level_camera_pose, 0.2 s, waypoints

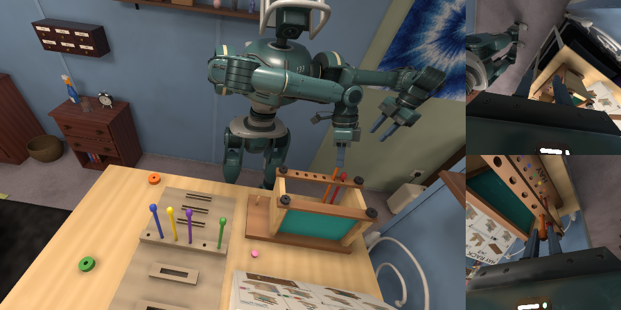R 383 451 474, 19 92 -34, 48 22 85, 17. L 561 424 604, -20 98 -4, 22 1 -97, 39. Base. Camera 719, 6 69 72, 100 -9 0
R596613368519592466548522585017 L640606401480598496522501403039 B500500500

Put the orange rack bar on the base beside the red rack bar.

R596618367519592466548522585000
